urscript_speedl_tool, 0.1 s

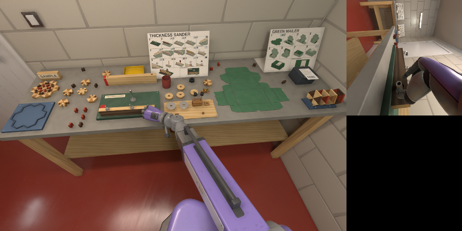R -148 728 571, -31 59 74, -92 -39 -8, 13, tips 15 25 122, 15 70 123, 6 37 87, -9 31 78, -18 33 70. Base. Camera 780, 0 80 60, 100 0 0

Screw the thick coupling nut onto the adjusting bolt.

speedl(in_tool([0.000, -0.009, 0.036, 0.03, 0.00, -0.03]), a=5)
rq_move(221)
set_thumb([0.000, 0.000, 0.000])
set_index([0.000, 0.000, 0.000])
set_middle([0.000, 0.000, 0.000])
set_ring([0.000, 0.000, 0.000])
set_little([0.000, 0.000, 0.000])
set_base([0.000, 0.000, 0.00])
